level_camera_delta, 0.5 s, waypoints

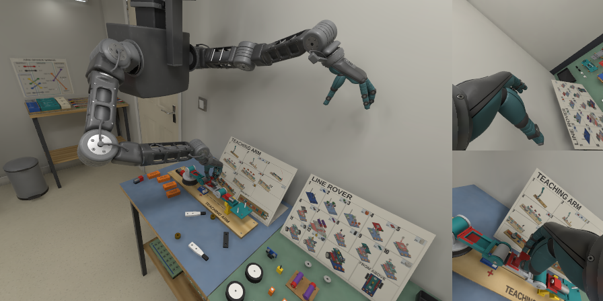R -12 599 827, -1 100 1, 72 0 69, 15, tips 16 31 124, 23 61 126, 5 61 124, -10 43 56. L 406 139 658, 25 96 14, -84 14 52, 96, tips 15 12 123, 21 -106 124, 4 -106 125, -13 -107 122. Base. Camera 1591, 5 47 88, 100 -10 0

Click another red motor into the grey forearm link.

R501512501503503502485t502526491i498486495m500489496r500500500 L500500500t500500500i500500500m500500500
